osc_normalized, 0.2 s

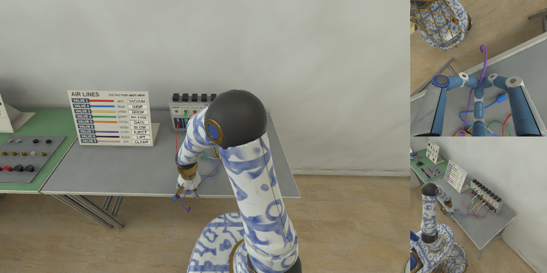R 340 215 880, 1 0 -100, 85 52 1, 0, tips 0 -9 133, 5 5 133, -7 4 134. Base. Head 0 48. Camera 19 151 1594, 67 0 -74, 0 -100 0

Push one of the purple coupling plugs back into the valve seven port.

[-0.088, 0.078, 0.006, -0.001, 0.005, 0.000, 1.00, 0.000, 0.000, 0.000, 0.000, 0.000, 0.000, 0.000, 0.000, 0.000, 0.000, 0.000, 0.000, 0.000, 0.000]
